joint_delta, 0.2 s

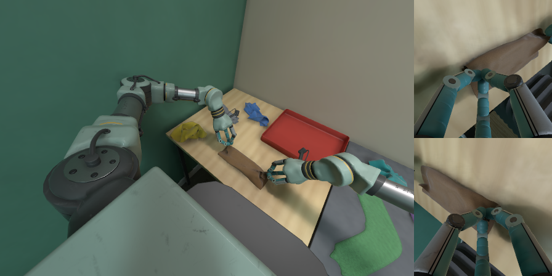R joints 81 30 -104 106 -111 49 -8, 461 9 46, 4 54 -84, -32 -79 -52, 1, tips 0 -2 147, 3 8 147, -13 6 144. L joints 74 57 -90 97 -90 70 -70, 476 230 53, -3 -54 -84, 18 -83 52, 0, tips 0 4 147, 3 -7 146, -8 -4 143. Torso joints 361. Base. Camera 85 50 591, 49 41 -77, 64 -77 0

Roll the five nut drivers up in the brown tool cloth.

R499497508491505511600501t500512493i488487491m507497497 L504492501487500508601500t500497498i498505498m496498502 B500500500
